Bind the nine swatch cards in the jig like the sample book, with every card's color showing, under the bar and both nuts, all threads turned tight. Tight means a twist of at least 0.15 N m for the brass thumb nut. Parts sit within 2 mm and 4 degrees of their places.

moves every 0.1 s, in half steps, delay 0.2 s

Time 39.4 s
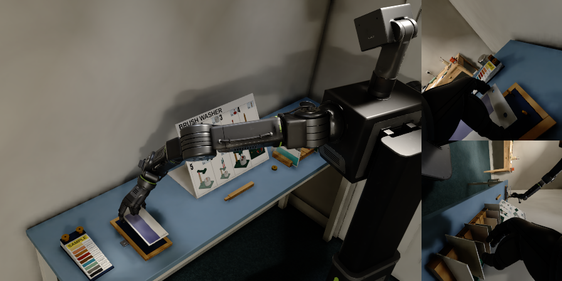C535 R655757655451571550428500430019t513524604i520555605m505555605r491534555l482533550e725687596 L454768519503600502573497568073t512504604i519417605m506421605r492465548l482466544e505671492

hold
Lt501491502
hold
hold
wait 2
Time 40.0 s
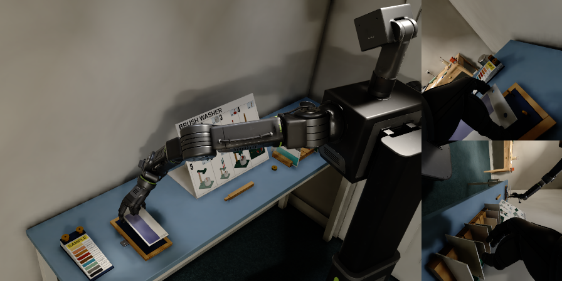C535 R655757655451571550428500430019t513524604i520555605m505555605r491534555l482533550e725687596 L454768519503600502573497568074t512505604i519417605m506421605r492465548l482466544e505671492

hold
R501506498 L499502502498500499500
R501514498 L496506505498500496500
R501526498500502500500 L490512510496500495500
R498536499 L485516516496500492500
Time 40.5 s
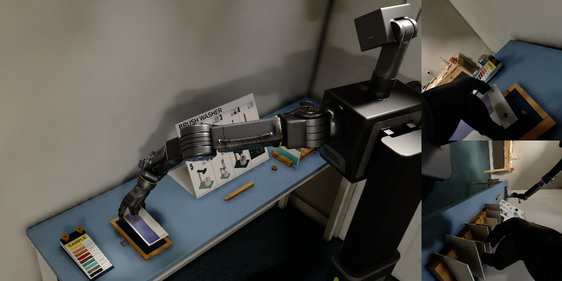C535 R655757655451571550428500430019t513524604i520555605m505555605r491534555l482533550e725688596 L454768519503600501573497568074t512505604i519417605m506421605r492465548l482466544e505671492

R500540500 L486520519494500491500
R501540498 L487518518493500492500t502490501m499502500
R501532498 L492514511
R502524497 L495508506
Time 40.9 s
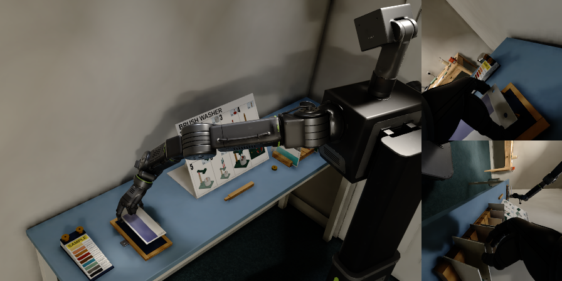C535 R655762655451571551428499431019t513524604i520555605m505555605r491534555l482533550e723691596 L452771521507600499573495568074t512505604i519417605m506421605r492465548l482466544e505674498

L499506502500500500500
L500504500
L501506498
L501506498
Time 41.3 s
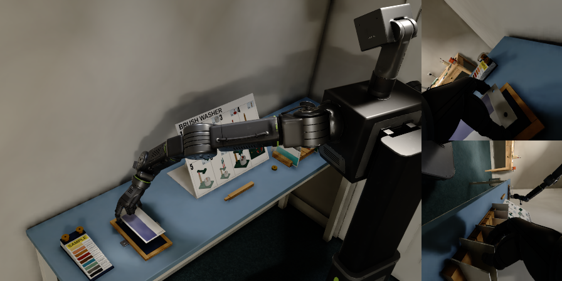C535 R655767655451571551428499431019t513524604i520555605m505555605r491534555l482533550e721694595 L450773523509600497573495569073t514504604i519417605m505421605r492465548l482466544e506677503

L501506498t499491501m500502500
L501506498
hold
L501504498
